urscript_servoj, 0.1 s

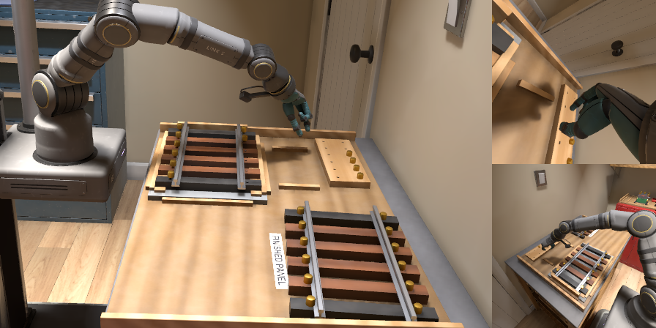R joints 42 40 51 87 -12 26 -66, 629 9 92, 37 -23 -90, 54 84 1, 16, tips 13 19 104, 13 59 105, 6 37 62. Torso joints 464. Base. Camera 421 -1274 578, 5 91 -41, 100 -3 6
servoj([0.7272, 0.7026, 0.8919, 1.5142, -0.2154, 0.4547, -1.1476])
rq_move(204)
set_thumb([0.013, 0.019, 0.104])
set_index([0.013, 0.059, 0.105])
set_middle([0.006, 0.037, 0.062])
set_torso([0.464])
set_base([0.000, 0.000, 0.0000])

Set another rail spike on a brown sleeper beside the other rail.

servoj([0.3849, 0.8038, 0.5807, 1.1799, -0.3078, 0.4985, -0.8492])
set_index([0.013, 0.060, 0.105])
set_middle([0.005, 0.036, 0.062])
